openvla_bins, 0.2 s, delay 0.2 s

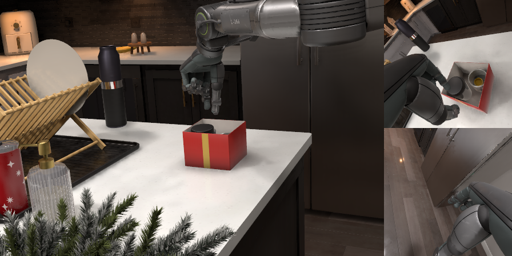R 1167 -300 1801, 7 96 28, -33 -24 91, 114, tips 18 -13 147, 25 124 148, 5 125 149, -15 125 145, -33 123 122. L 47 -57 1282, 7 96 28, 34 24 -91, 21, tips 18 -29 148, 18 -82 149, 7 -52 88, -12 -48 78, -25 -46 71. Camera 479, -7 -96 -28

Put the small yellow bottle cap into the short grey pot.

128 128 128 128 128 128 255 128 128 128 128 128 128 128 128 128 128 128 128 128 128 128 128 128 127 128 128 127 46 128 128 128 128 128 128 128 128 128 128 128 128 128 128 128
